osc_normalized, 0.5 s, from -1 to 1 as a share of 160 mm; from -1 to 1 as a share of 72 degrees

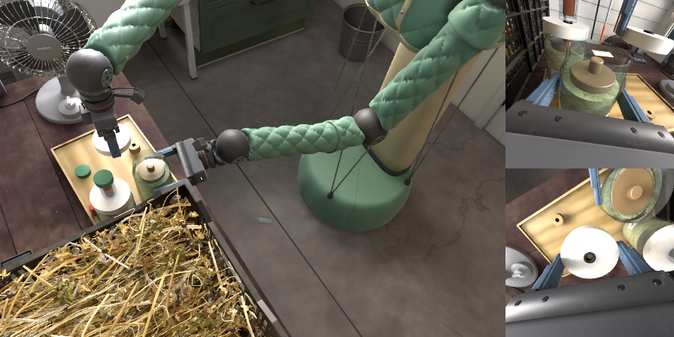R 1019 57 963, 1 1 -100, 7 100 1, 87. L 952 147 883, 98 -10 -18, -11 -99 -1, 91. Base. Camera 1040 751 1771, -30 -48 -82, -89 44 6

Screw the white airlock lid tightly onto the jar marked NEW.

[-0.243, 0.485, 0.071, 0.000, 0.000, 0.000, -0.35, 0.000, 0.007, -0.001, 0.000, 0.000, 0.000, -0.42, 0.000, 0.000, 0.000]
